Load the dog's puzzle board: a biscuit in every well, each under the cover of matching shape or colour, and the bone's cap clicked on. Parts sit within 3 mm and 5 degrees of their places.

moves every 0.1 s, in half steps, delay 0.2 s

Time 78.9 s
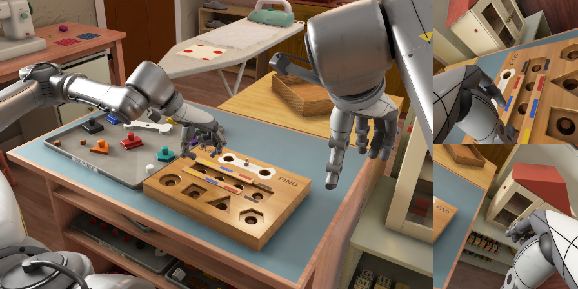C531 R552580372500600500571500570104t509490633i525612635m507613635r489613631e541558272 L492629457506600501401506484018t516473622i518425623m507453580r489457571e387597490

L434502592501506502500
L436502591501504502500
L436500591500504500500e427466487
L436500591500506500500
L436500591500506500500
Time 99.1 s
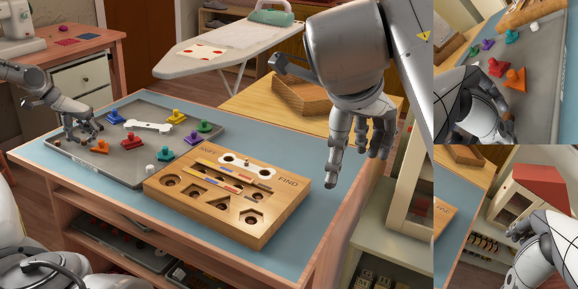C531 R552580373500600500571500570104t509490633i525612635m507613635r489613631e541558273 L401648507505600501401506489006t517465622i518434624m507453579r490457571e312560458

hold
Lt500499500i500501499
Lt500498499i500502498m500500498r500499498
Lm500500496r501500497
Lt500497499i500503499r501500497
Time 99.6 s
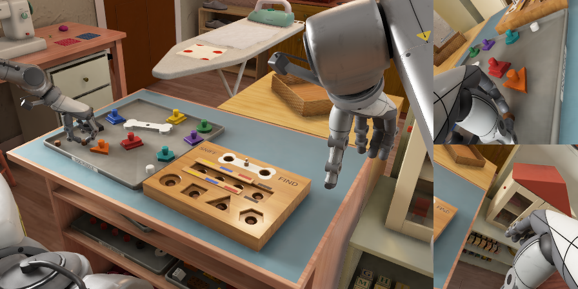C531 R552580373500600500571500570104t509490633i525612635m507613635r489613631e541558273 L401648507506600501401506489003t517464622i519436624m507453580r489457571e312560458

L499496498m500500497r500500497
L499488498m500500497
L499470498r500499498
L504452495
L523438491500498500500
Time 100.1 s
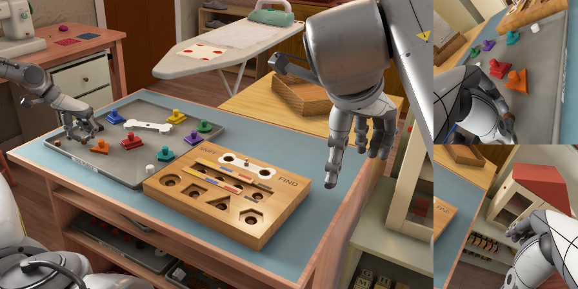C531 R552580373500600500571500570104t509490633i525612635m507613635r489613631e541558273 L401645507506600501401506489003t517463622i519437623m507453574r489456566e312559457

L546434484
L570448477500496500500
L589468473500496500500
L598484470500496500500
L600494469
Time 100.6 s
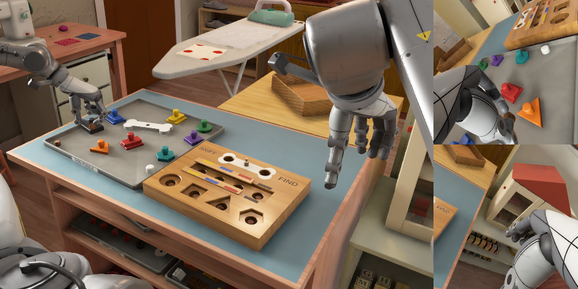C531 R552580372500600500571500570104t509490633i525612635m507613635r489613631e541558273 L413631503505600501401505487003t517463622i519437623m507453574r489455566e312558457

L599498467501496497500
L599500467e562566561
L599500467502496499500
L599502467500496500500
L599502467
